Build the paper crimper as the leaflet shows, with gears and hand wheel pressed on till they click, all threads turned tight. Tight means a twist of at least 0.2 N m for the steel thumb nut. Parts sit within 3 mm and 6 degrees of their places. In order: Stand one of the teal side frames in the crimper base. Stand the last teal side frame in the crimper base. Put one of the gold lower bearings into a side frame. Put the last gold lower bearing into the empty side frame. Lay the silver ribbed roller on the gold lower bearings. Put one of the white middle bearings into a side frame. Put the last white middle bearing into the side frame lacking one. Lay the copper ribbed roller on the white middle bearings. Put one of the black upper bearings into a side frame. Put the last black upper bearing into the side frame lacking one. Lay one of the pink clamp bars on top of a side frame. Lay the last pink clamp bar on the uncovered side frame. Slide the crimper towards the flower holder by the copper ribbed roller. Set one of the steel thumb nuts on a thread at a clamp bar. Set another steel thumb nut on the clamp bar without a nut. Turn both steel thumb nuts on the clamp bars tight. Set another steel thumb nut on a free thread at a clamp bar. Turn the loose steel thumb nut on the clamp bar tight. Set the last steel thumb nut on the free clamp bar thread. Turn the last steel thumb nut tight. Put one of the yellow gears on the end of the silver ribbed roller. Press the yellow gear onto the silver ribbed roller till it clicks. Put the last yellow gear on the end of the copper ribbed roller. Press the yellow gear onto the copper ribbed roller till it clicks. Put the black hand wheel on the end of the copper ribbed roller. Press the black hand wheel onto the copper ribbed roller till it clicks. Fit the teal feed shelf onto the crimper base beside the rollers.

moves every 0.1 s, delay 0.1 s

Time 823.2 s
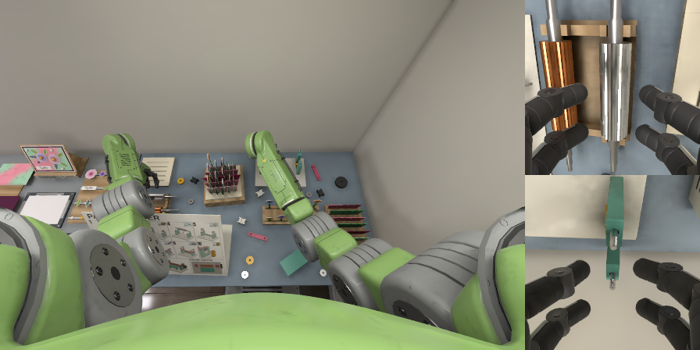C562 R500688376502589547401508489033t518475646i518524646m482526646r482474646e533636277 L382707339500598479501521598040t518528647i518472647m482472647r482528647e420619291 E500562

R544481481491458487500
R548490477491454486500
R549497477492453487500
R550505478492453487500
R550510479492454487500
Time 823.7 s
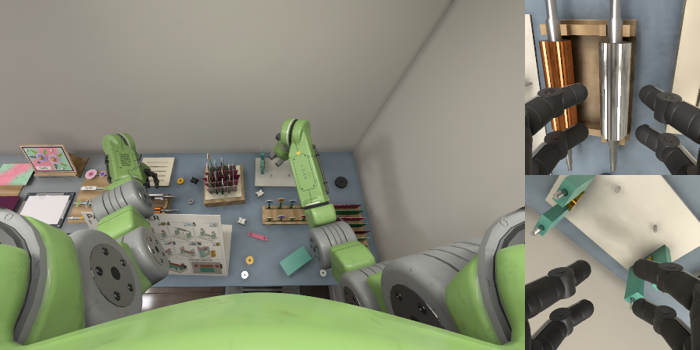C562 R523681366492595531441521422032t518476647i518524646m482524646r482476646e543636272 L381707339500598479501521598040t518528647i518472647m482472647r482528647e420618291 E500562

R551516480491453488500
R551521481491454488500
R549524484491457490500
R545524488492461491500
R538522492493468493500
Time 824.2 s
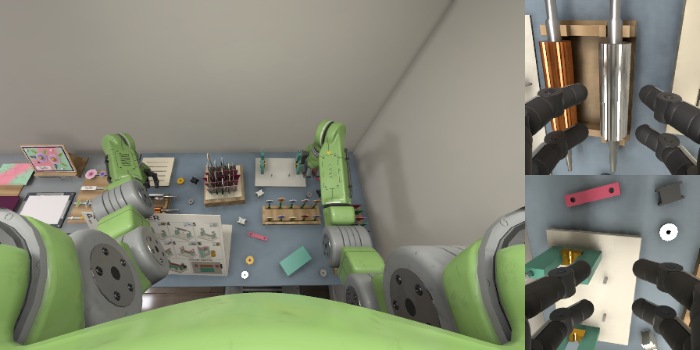C562 R546690357495599512514512402032t518476647i518524646m482524646r482476646e548635272 L381707339500598479501521598040t518528647i518472647m482472647r482528647e420618291 E500562

R531518495494474495500
R521513497495481497500
R512508498497488498500
R505503499499494499500
hold
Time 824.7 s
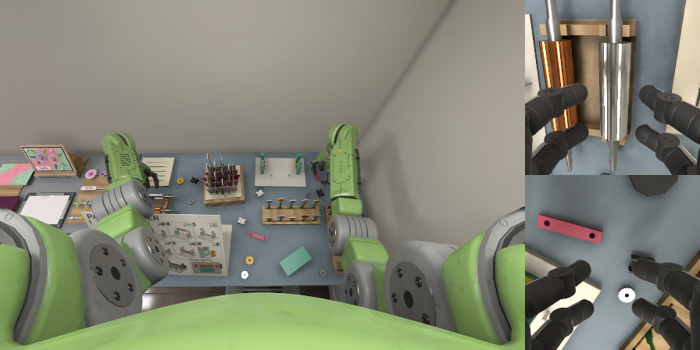C562 R561699354500600500555500417032t518476647i518524646m482524646r482476646e552633277 L381707339500598479501521598040t518528647i518472647m482472647r482528647e420619290 E500562

hold
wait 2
L501499499
L502499499
hold
L501499498
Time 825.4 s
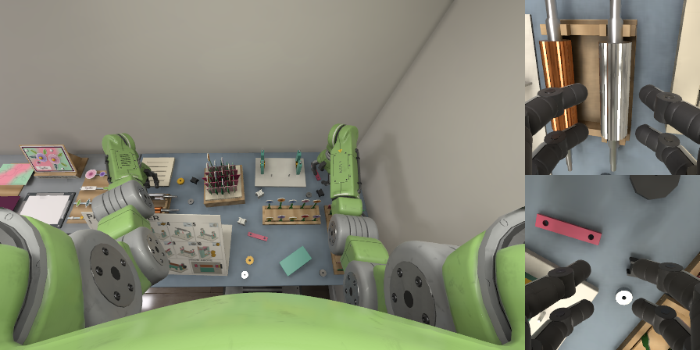C562 R561699354500600500556500417032t518476647i518524646m482524646r482476646e552633278 L381707339500598479501521598040t518528647i518472647m482472647r482528647e420619291 E500562

hold
hold
L498503496501499500500
L496508494501498500500
L497515494
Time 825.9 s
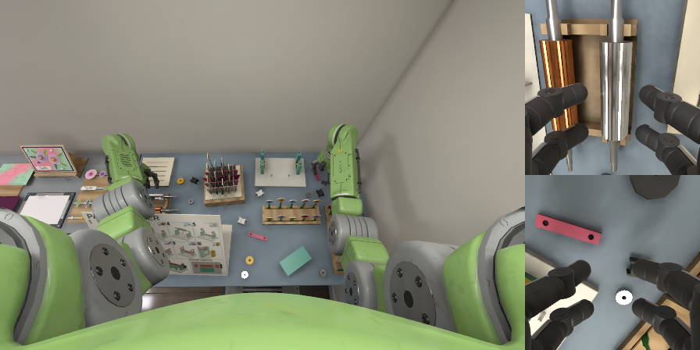C562 R561699354500600500556500417032t518476647i518524646m482524646r482476646e552633278 L381708338500598479500521598040t518528647i518472647m482472647r482528647e420619290 E500562

L498518497
L500518499
L500513500
L501507499
hold
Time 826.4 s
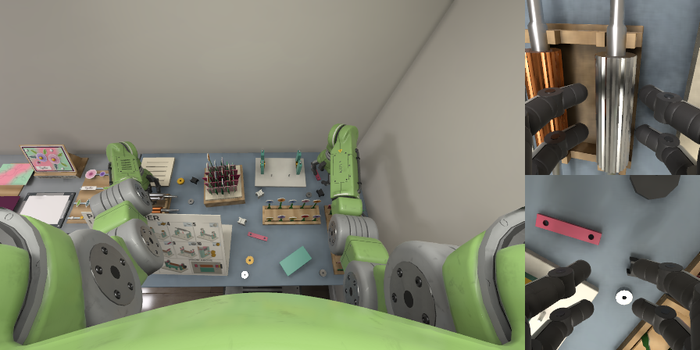C562 R561699354500600500556500417032t518476647i518524646m482524646r482476646e552633278 L380716337501598479499521598040t518528647i518472647m482472647r482528647e418620292 E500562

hold
hold
L501499499t500496499i500503500m500503500r500497500
Lt500494499i500505500m500505500r500495500
Lt500494500i500505500m500505500
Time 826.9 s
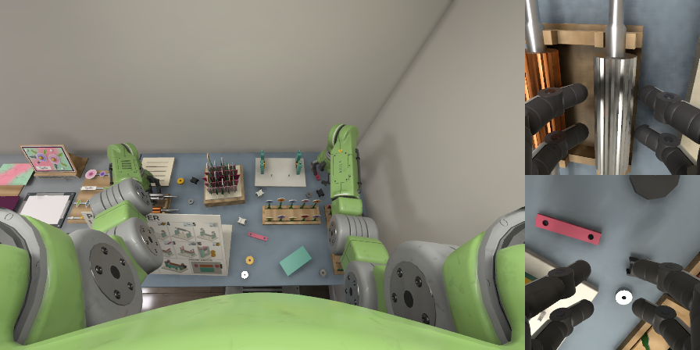C562 R561699355500600500556500417032t518476647i518524646m482524646r482476646e552633278 L380717337500598480499520598037t518526647i518474647m482473647r482527647e418620293 E500562

Lt500495500i500505500m500505500r500495500
Lt500495500i500505500m500505500r500495500
Lt500495500i500506500m500505500r500495500
Lt500500499i500501500m500501500r500495500
Lt500493497i500511496m500510496r500491497
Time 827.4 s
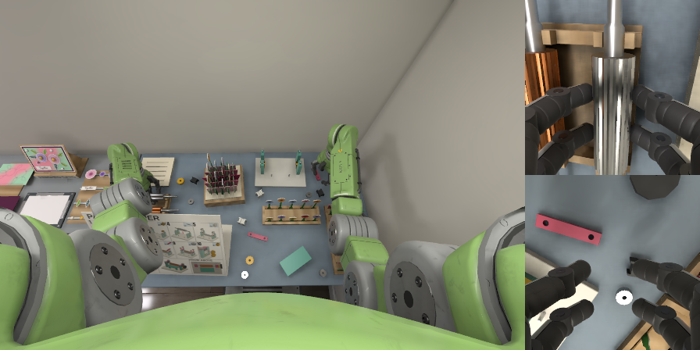C562 R561699354500600500556500417032t518476647i518524646m482524646r482476646e552633278 L380717337500598480499520598026t518521647i518478648m482478647r482521647e418620292 E500562

Lt500486495i500520492m500520492r500482493
Lt500480492i500528487m500528488r500474488
Li500526489m500526489
hold
hold
hold
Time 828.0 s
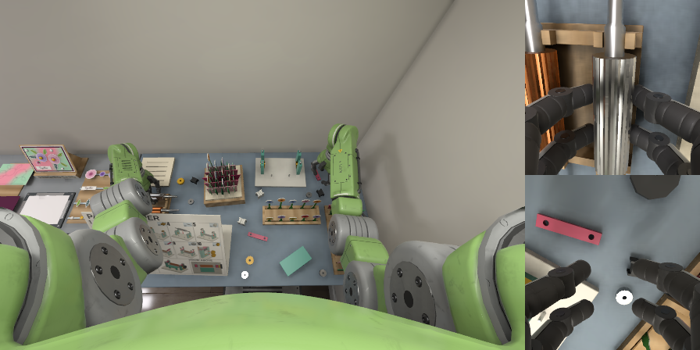C562 R561699354500600500556500417032t518476647i518524646m482524646r482476646e552633277 L380717337500598480499520598023t518519646i518480646m482481646r482520646e418620292 E500562

hold
L501497499
hold
L501497499
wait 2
L501488499
L502478499
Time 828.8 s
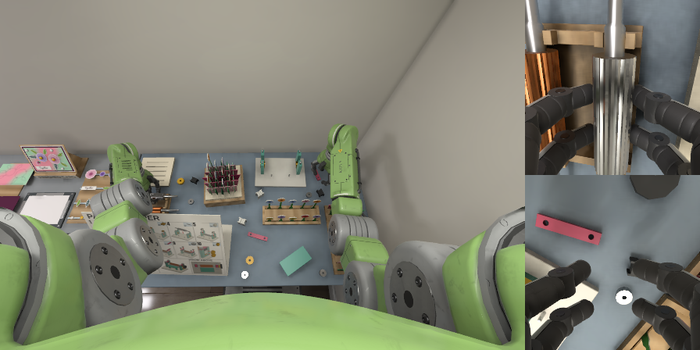C562 R561699354500600500556500417032t518476647i518524646m482524646r482476646e552633278 L380717337500598480499520598023t518519646i518480646m482480646r482520646e418620292 E500562

L505469498
L511462498501500499500
L521453499502500499500
L532448499503500498500
L540447501503500497500
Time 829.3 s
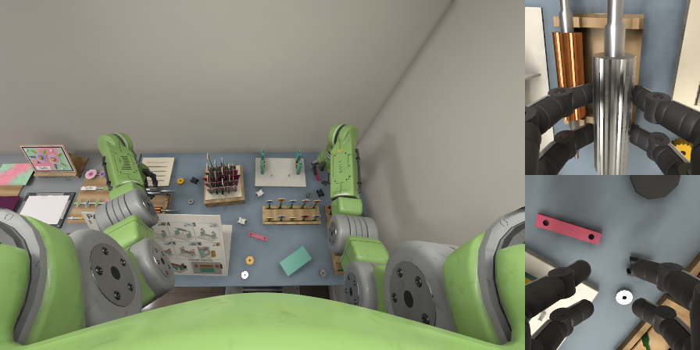C562 R561699354500600500556500417032t518476647i518524646m482524646r482476646e552633277 L386698337501598482499518598023t518519646i518480646m482481646r482520646e427619282 E500562

L544448504503500497500
L546451508503500497500
L548453510504500496500
L551457513504500496500
L553460514505500497500
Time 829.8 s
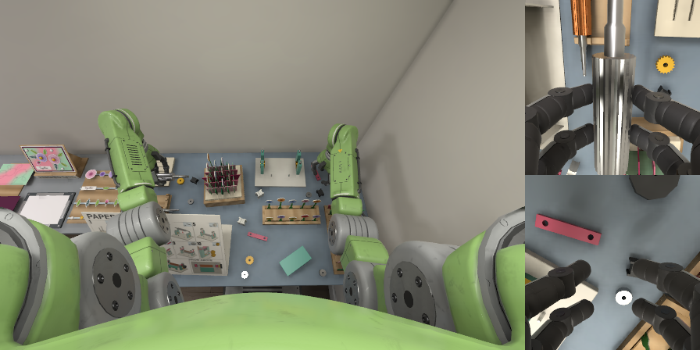C562 R561699355500600500556500417032t518476647i518524646m482524646r482476646e551633278 L409672341505599490500510600023t518519646i518480646m482481646r482520646e437614276 E500562

L556465517506500497500
L557469519506500498500e516493502
L559474520507500498500e516495505
L561480521508500498500e516499505
L562487522508500499500
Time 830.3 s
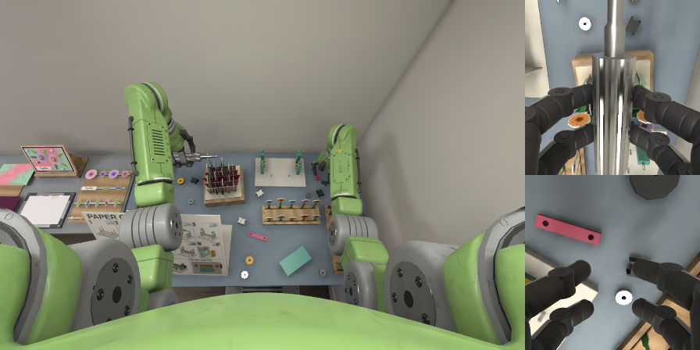C562 R560699355500600500556500417032t518476647i518524646m482524646r482476646e551633278 L439656352508600502500498600023t518519646i518480646m482481646r482520646e445611276 E500562

L563491523508500500500
L563498523509500500500
L563504522509500500500
L562511520509500501500
L562516519510500501500
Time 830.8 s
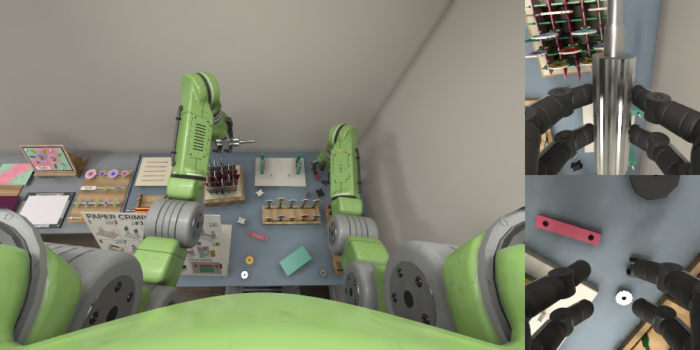C562 R560699354500600500556500417032t518476647i518524646m482524646r482476646e551633277 L472655364507598516500484599023t518519646i518480646m482481646r482520646e456615282 E500562

L561523517510501501500
L558528515510501502500
L555534512509500502500
L552539510509500501500
L546545507508500501500
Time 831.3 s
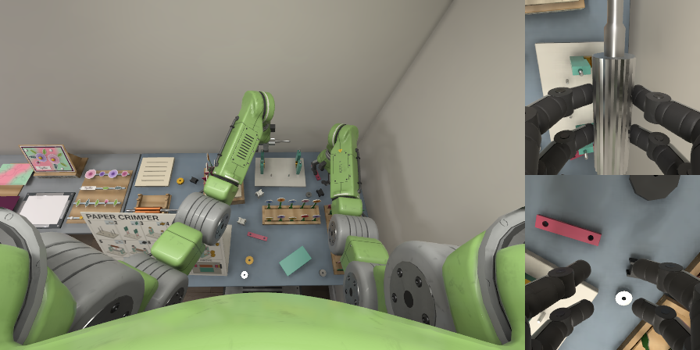C562 R560699354500600500556500417032t518476647i518524646m482524646r482476646e551633277 L502670373502595531502469595023t518519646i518480646m482481646r482520646e469621285 E500562

L539548504507500501500
L527547502506500500500
L516543500505500500500
L507537499
L502531499
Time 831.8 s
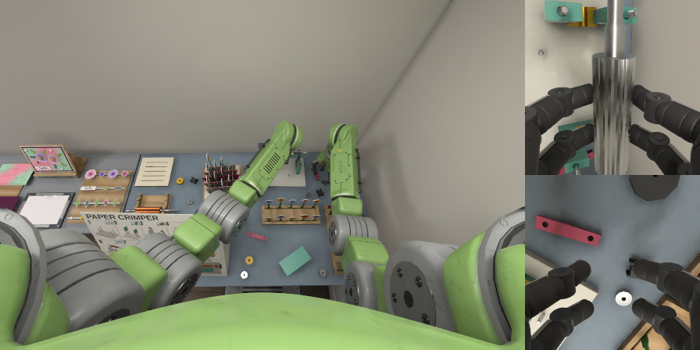C562 R560699354500600500556500417032t518476647i518524646m482524646r482476646e551633277 L518694376500592540502460592023t518519646i518480646m482480646r482519646e476624287 E500562

L499527499
L499526499
L498521499
L499514499
L499506498
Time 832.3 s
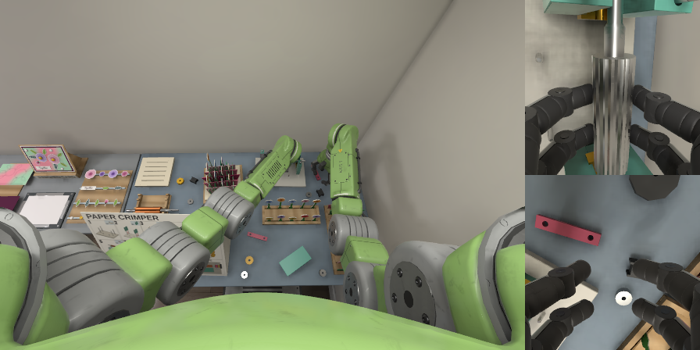C562 R560699354500600500556500417032t518476647i518524646m482524646r482476646e551633277 L518707376500592540502460592023t518519646i518480646m482480646r482519646e478624289 E500562

hold
hold
hold
hold
L499499499
